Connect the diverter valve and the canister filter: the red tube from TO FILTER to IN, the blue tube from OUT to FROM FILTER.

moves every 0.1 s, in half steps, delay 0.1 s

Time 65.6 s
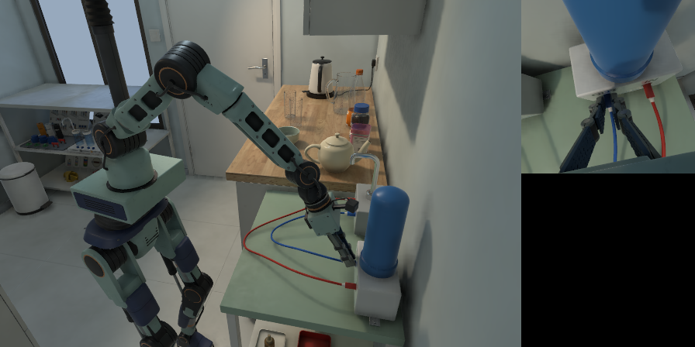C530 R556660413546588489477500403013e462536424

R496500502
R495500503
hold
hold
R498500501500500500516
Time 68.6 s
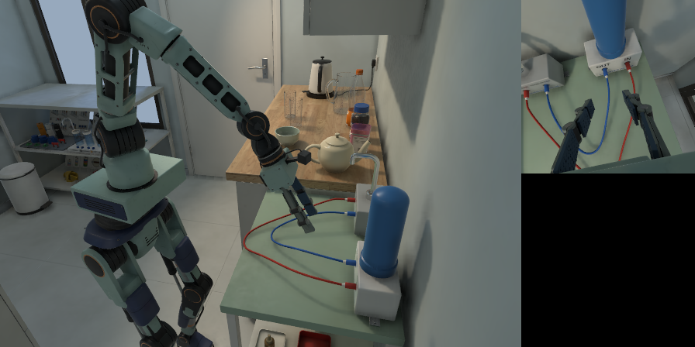C530 R530630419548587489476500403060e431509432

hold
hold
hold
hold
hold
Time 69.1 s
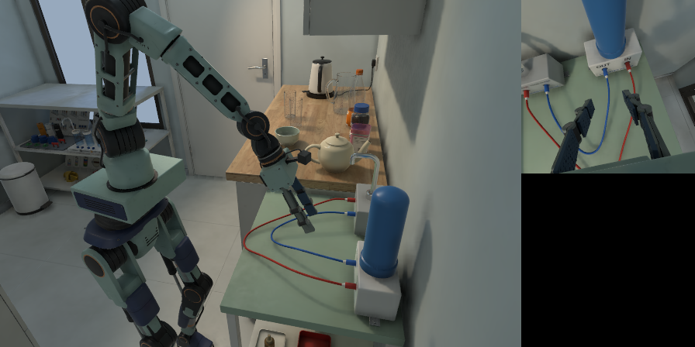C530 R530630420548587489477500403060e431509432

done
